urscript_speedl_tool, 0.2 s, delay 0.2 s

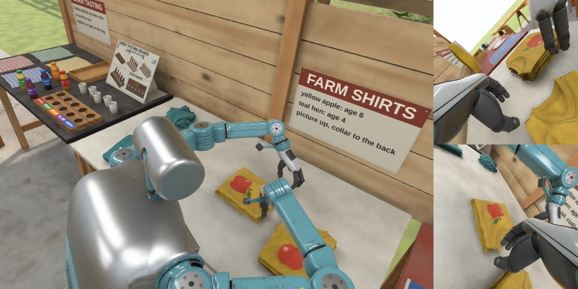R 200 799 694, 1 100 -1, 12 1 99, 27, tips 15 26 124, 21 68 125, 4 68 125. L 316 804 847, 3 100 -3, -67 4 74, 48, tips 15 -16 124, 21 -78 126, 4 -78 125. Base. Camera 906, 3 60 80, 100 -4 0

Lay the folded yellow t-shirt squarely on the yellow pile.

speedl(in_tool([0.006, 0.002, 0.001, -0.06, 0.03, 0.60]), a=5) # right
rq_move(168) # right
set_thumb([0.000, -0.006, 0.000]) # right
set_index([0.000, 0.006, 0.000]) # right
set_middle([0.000, 0.006, 0.000]) # right
speedl(in_tool([0.000, 0.018, -0.001, 0.00, 0.00, 0.00]), a=5) # left
rq_move(117) # left
set_thumb([0.000, 0.000, 0.000]) # left
set_index([0.000, 0.000, 0.000]) # left
set_middle([0.000, 0.000, 0.000]) # left
set_base([0.000, 0.000, 0.00])
